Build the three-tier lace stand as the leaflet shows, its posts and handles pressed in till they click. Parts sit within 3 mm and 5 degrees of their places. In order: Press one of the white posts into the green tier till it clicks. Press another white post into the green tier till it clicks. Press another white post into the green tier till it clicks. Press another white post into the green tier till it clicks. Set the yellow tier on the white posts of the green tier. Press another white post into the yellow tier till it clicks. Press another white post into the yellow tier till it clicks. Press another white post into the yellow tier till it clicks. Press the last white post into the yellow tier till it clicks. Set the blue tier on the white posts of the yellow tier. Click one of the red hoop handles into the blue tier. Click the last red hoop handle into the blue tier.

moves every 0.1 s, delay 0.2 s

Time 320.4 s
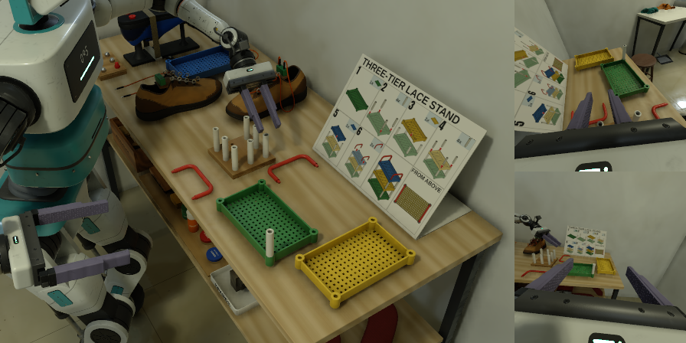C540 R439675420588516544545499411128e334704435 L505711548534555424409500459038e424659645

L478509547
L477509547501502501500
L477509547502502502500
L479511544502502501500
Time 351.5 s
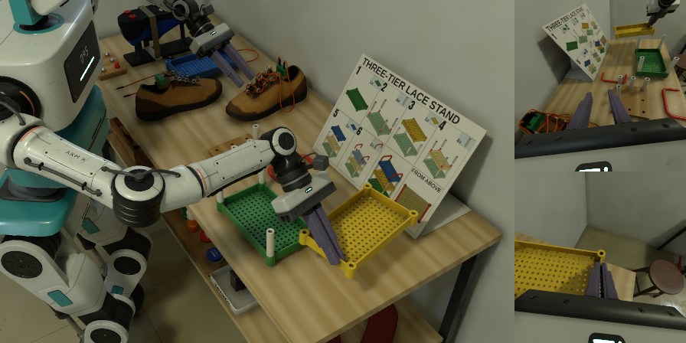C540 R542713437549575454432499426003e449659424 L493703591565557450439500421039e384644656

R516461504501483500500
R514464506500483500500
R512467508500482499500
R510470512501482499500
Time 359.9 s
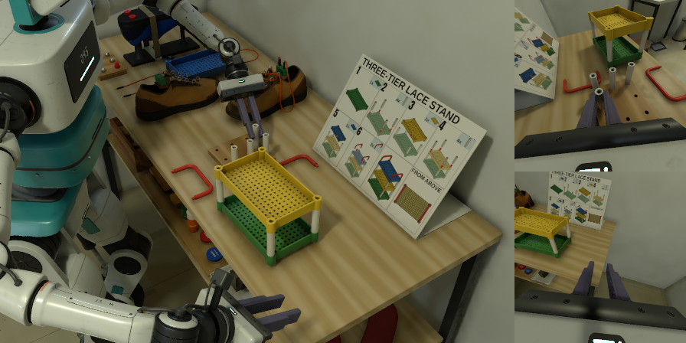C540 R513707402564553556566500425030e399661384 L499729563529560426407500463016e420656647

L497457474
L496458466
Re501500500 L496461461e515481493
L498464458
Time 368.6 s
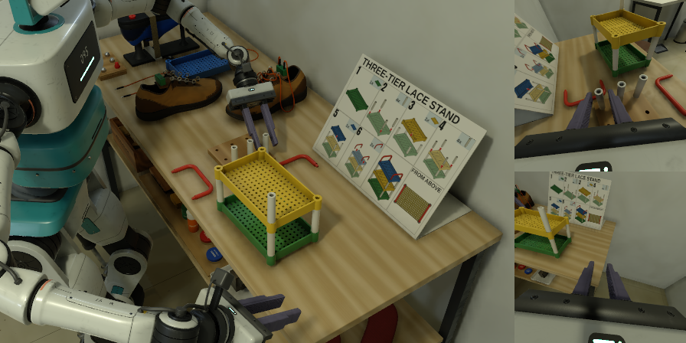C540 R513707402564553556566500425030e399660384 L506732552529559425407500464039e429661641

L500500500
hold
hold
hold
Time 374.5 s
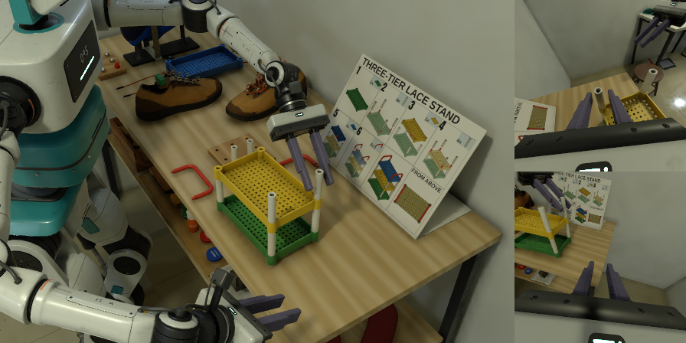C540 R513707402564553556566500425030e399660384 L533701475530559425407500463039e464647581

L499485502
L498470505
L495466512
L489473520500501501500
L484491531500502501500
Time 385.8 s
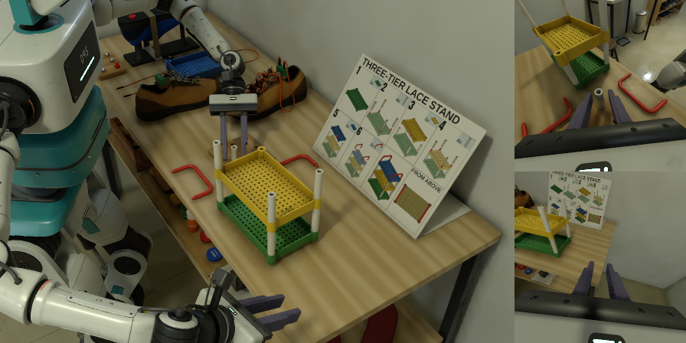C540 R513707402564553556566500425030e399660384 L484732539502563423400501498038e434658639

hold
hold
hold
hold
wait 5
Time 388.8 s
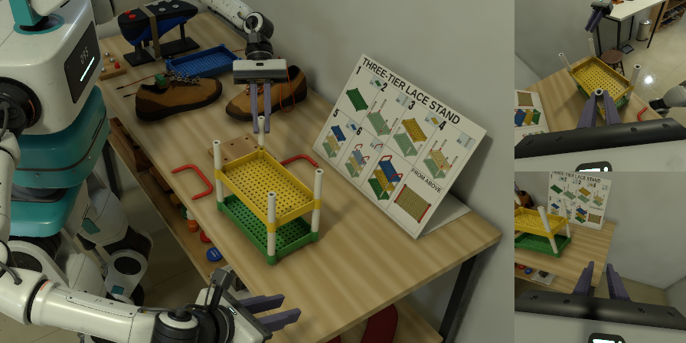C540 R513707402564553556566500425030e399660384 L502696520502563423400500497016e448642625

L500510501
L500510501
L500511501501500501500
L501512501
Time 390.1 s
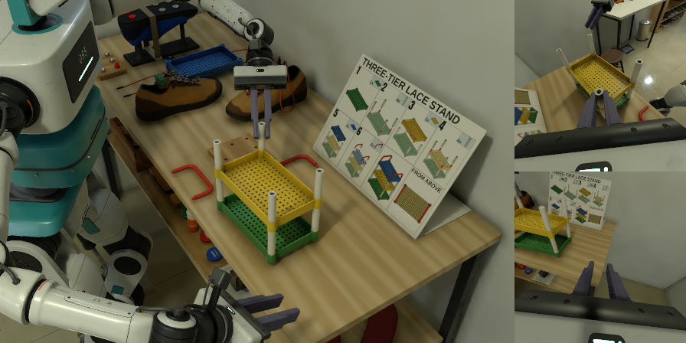C540 R513707402564552556566500425030e399660384 L502700520502563422400500497016e448646625

hold
hold
hold
hold
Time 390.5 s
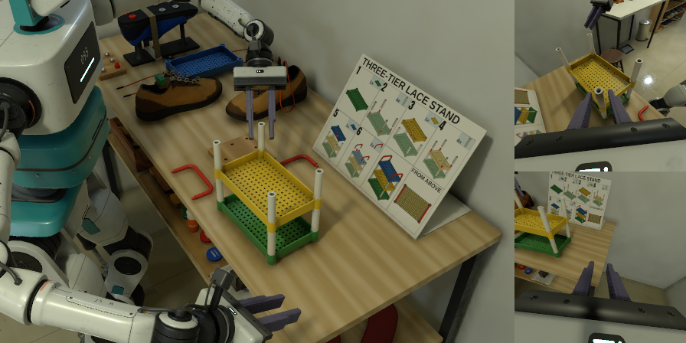C540 R513707402564553556566500425030e399660384 L502701520502563422400499497038e448646625

L500483502
L500467506500500499492
L499463516500496500500e487479514
L497468526500491501500
L495484536501487501500
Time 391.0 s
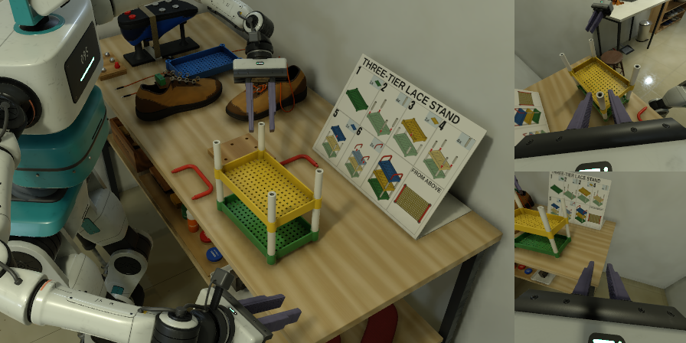C540 R513707402564552556566500425030e399660384 L502692522503563422400500496038e445640628

L493501543501483501500
L492510546500482502500
L491511546500482502500
L491512546501482502500
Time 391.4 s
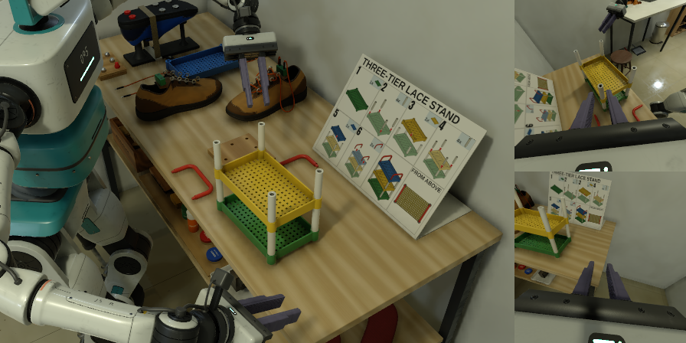C540 R513707402564552556566500425030e399660384 L500686536517564425403499478030e434637639

L491512546501482502500
L492512546501481502500
L492512546501481502500
L491513547502482502500
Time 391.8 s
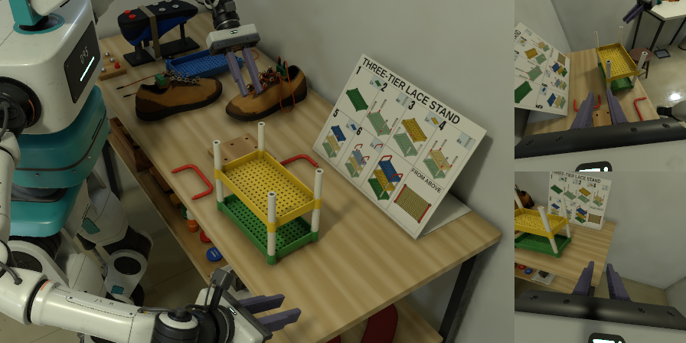C540 R513707402564552556566500425030e399660384 L496692559538565434415497448030e410642652

L491513548502482502500
L491512547501481502500
L490512547501481502500
L490512548501482502500e459516499
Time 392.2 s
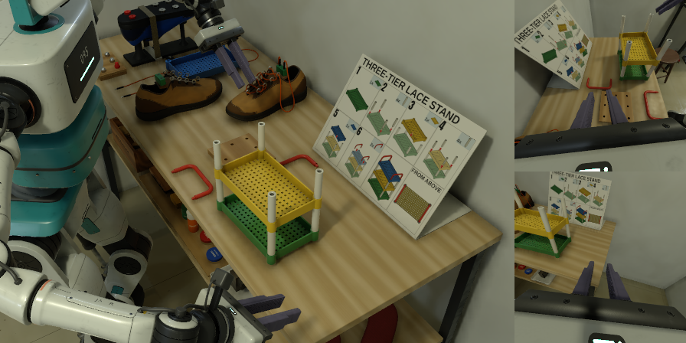C540 R513707402564552556566500425030e399660384 L492697580553567448433496426030e390648656

L490512548501482502500e461517497
L490512548501481501500
L489513548501481502500
L489512548501482502500
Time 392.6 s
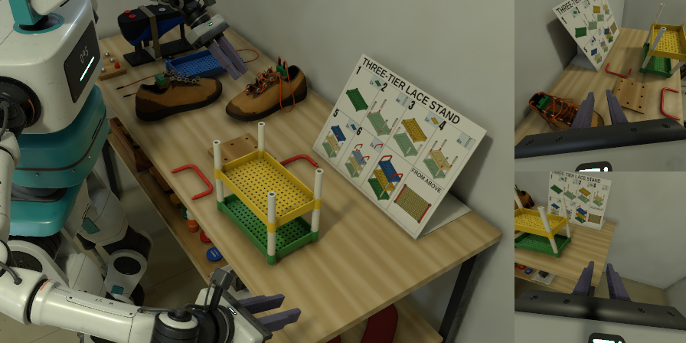C540 R513707402564552556566500425030e399660384 L488702601564569465456495410030e373655655

L489512549502482502500e476510492
L489512549502481502500
L489512549501481501500
L488513549501481501500
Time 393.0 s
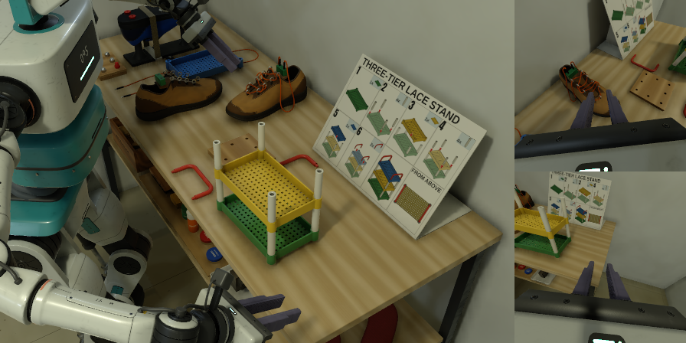C540 R513707402564552556566500425030e399660384 L483707620569571483480496402030e364657652

L488512548501481502500e487507494
L488512548501481502500e491507495
L488513548501481502500e494507496
L488514549501481502500
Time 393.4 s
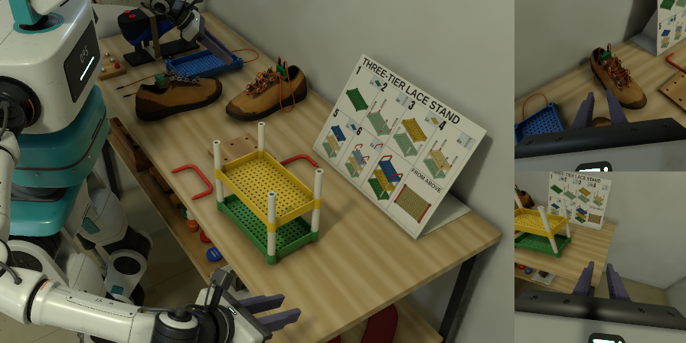C540 R513707402564552556566500425030e399660384 L477713644569572506512497401030e356660649

L489514548501481501500
L492518547502482501500
L495522545502483502500e510507503
L499524532501488501500
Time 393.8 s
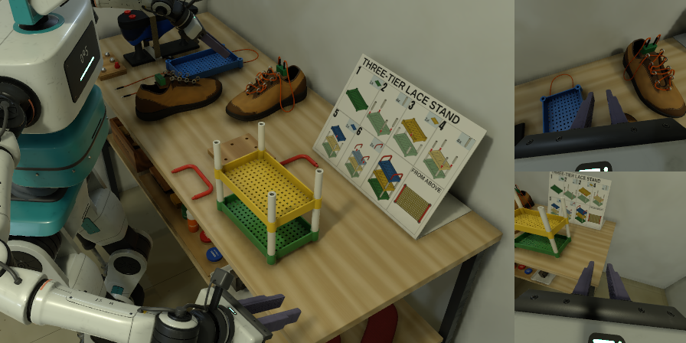C540 R513707402564552556566500425030e399660384 L473720666563574526540498408030e356662648

L502522518500494501500
L502513508
L501504502501499500500
hold
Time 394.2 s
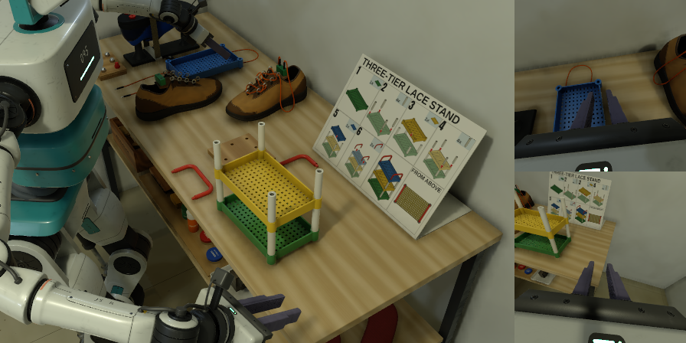C540 R513707402564553556566500425030e399660384 L472729678557575535553500415030e361664650

L500500499500500500500
hold
hold
L503512502
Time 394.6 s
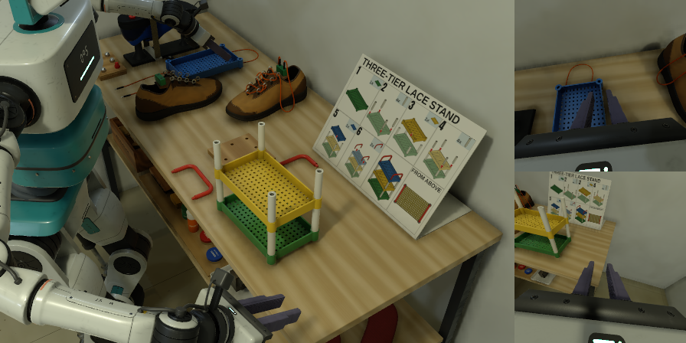C540 R513707402564553556566500425030e399660384 L473730678557574536553500415030e361664650

L506524504
L507525504
L505519503
L502510502
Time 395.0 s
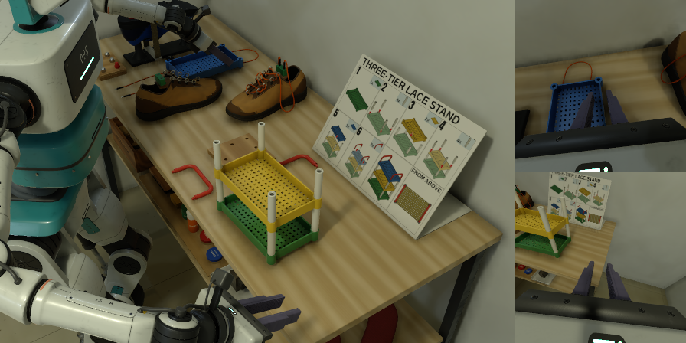C540 R513707402564553556566500425030e399660384 L475737679557574536553500415030e365664651

hold
L500500500
L500500500499500500470
hold
hold
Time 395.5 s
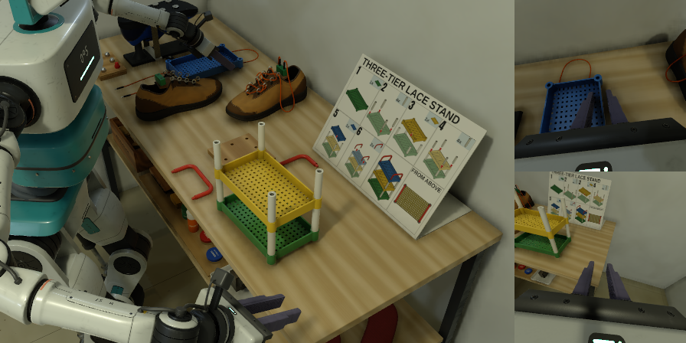C540 R513707402564552556566500425030e399660384 L475740680557574536553500415030e367664651

hold
hold
hold
hold
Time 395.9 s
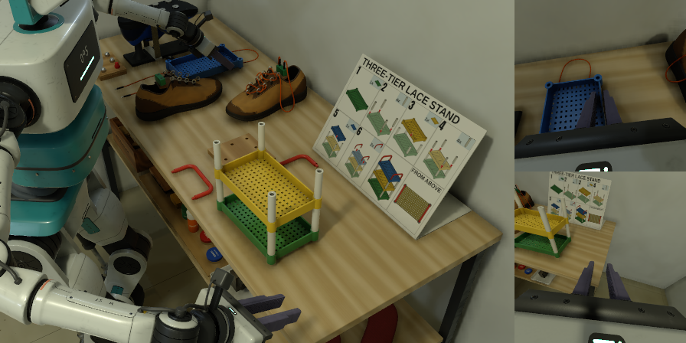C540 R513707402564553556566500425030e399660384 L475740680557574535553500415004e367664651

hold
L500490499
L500479499e492500498
L499467496500502500500
L498457490501505500500
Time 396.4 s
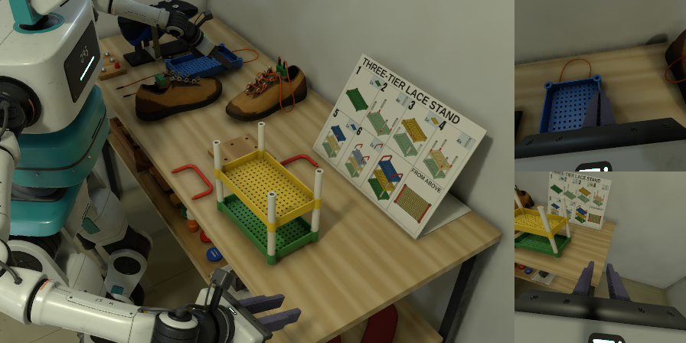C540 R513707402564553556566500425030e399660384 L475738680557574535553499415003e366663651

L497452484501507500500e485494496
L497451479500509500500e486498495
L497452475500510501500e488498496
L497453472500511500500e493497497
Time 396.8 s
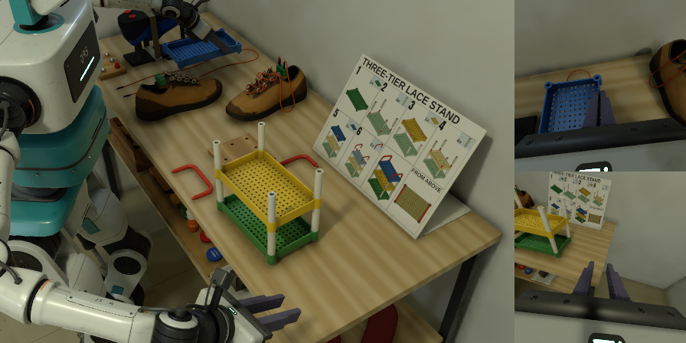C540 R513707402564552556566500425030e399660384 L474718674560574531546500411003e358662649

L499457466500511500500e497497499
L502463460500512500500e501498501
L505469455500512500500e506498503
L507473452500512500500e512498505
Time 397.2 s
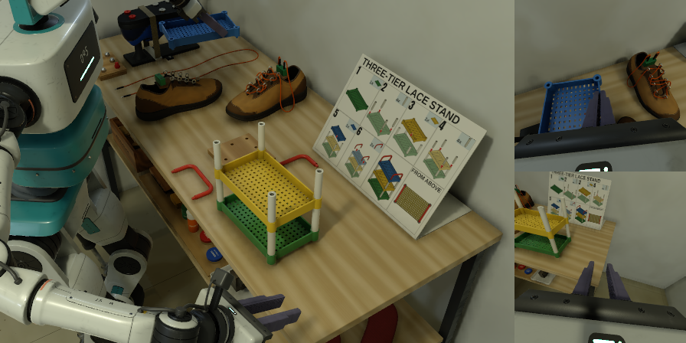C540 R513707402564552556566500425030e399660384 L473699661564574521532500405003e356661649

L512477451500512500500
L518481451500512500500
L524484452500512500500
L527486453500512500500
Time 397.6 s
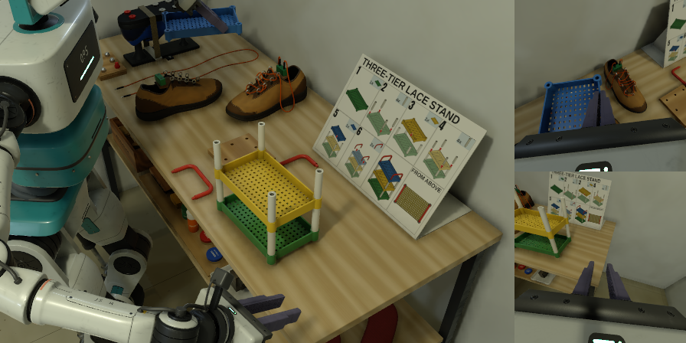C540 R513707402564553556566500425030e399660384 L477687640567574509514500401003e364658652

L527489453500511500500
L526490452500510500500
L523490450500510500500
L520491449500509500500
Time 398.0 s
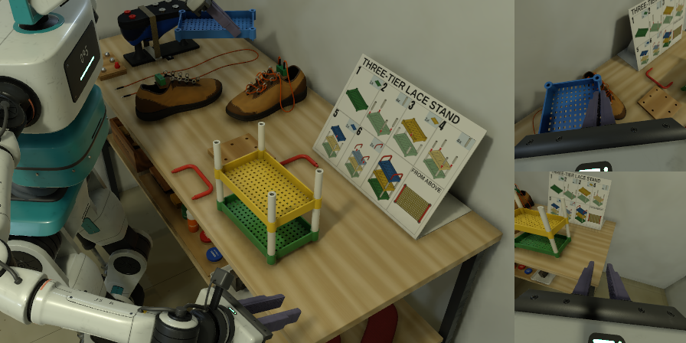C540 R513707402564553556566500425030e399660384 L489682619567574498497500400003e383649656

L517491448500509499500
L514491447500509499500
L511492447500509500500e541481490
L508492446500509500500e540479487
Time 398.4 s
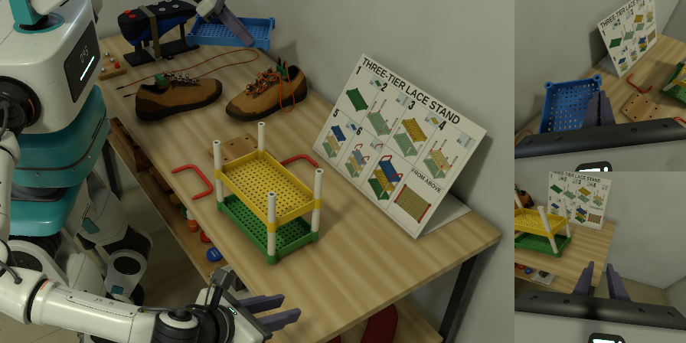C540 R513707402564553556566500425030e399660384 L497678596566574489483500401003e402642654

L505492445500509500500e538480485
L502494445499509500500e537484482
L498494445499509500500e535485480
L495495445500509500500e534483477
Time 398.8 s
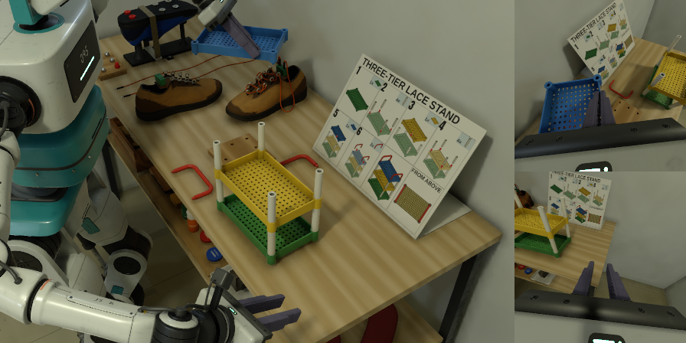C540 R513707402564553556566500425030e399660384 L500675572564574480470500405003e419633647

L491496446500510500500e532484474
L489497446500510500500e530486474
L486498446500511499500e528487473
L486499447500511499500e526488471
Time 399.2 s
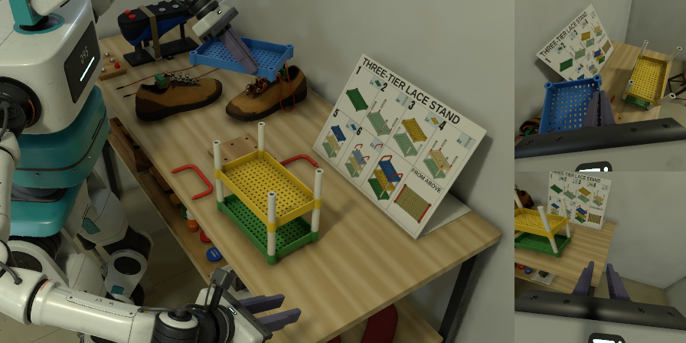C540 R513707402564553556566500425030e399660384 L497673547560575471457500410003e434626636

L494500446500511500500
L503501446500510500500
L508503446500510500500
L508504445500511500500e524499460
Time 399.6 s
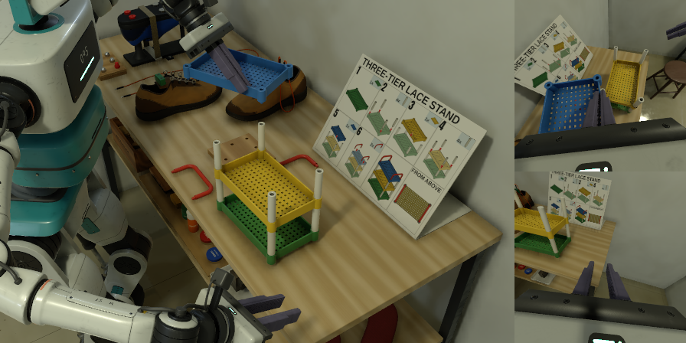C540 R513707402564553556566500425030e399660384 L493673524555574462443500418003e446622621

L508504446500511500500e521500458
L508504446499510499500e518502459
L509504446499510499500e516505458
L509504447500510499500e513505457
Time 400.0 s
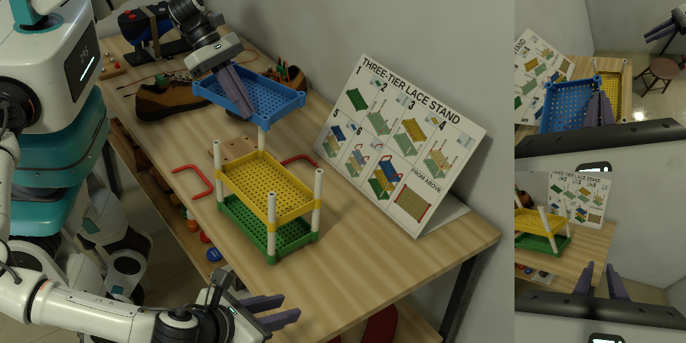C540 R513707402564553556566500425030e399660384 L496675499548575454431500428003e456623603

L508506448500510500500
L508508451500509500500
L506514466500506499500
L503519484500503499500
